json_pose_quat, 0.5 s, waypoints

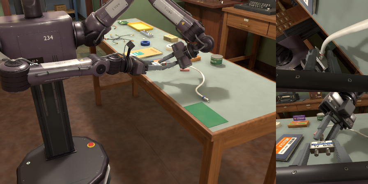R 275 451 880, -8 97 -23, 100 8 0, 54. L 273 491 874, -50 -71 -50, 67 6 -74, 23. Camera 1216 -47 1312, -81 35 -47, 41 91 -2
{"right": {"position": [0.275, 0.451, 0.880], "rotation": [0.458, -0.531, -0.576, -0.420], "gripper": 0.054}, "left": {"position": [0.273, 0.491, 0.874], "rotation": [0.017, -0.470, -0.726, 0.501], "gripper": 0.023}}

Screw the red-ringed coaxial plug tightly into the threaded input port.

{"right": {"position": [0.274, 0.450, 0.881], "rotation": [0.461, -0.527, -0.579, -0.418], "gripper": 0.044}, "left": {"rotation": [0.027, -0.460, -0.725, 0.511], "gripper": 0.007}}
